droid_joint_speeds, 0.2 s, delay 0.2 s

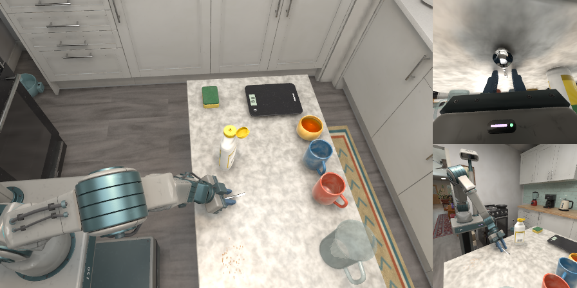R joints 12 46 32 124 -150 33 137, 596 134 16, 65 14 -75, -22 98 -1, 30. Torso joints 579. Camera 491 -231 933, 8 53 -84, 99 -10 3

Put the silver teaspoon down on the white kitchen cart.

[0.16, -0.43, 0.11, 0.24, 0.14, -0.20, -0.03, 0.37, 0.000]
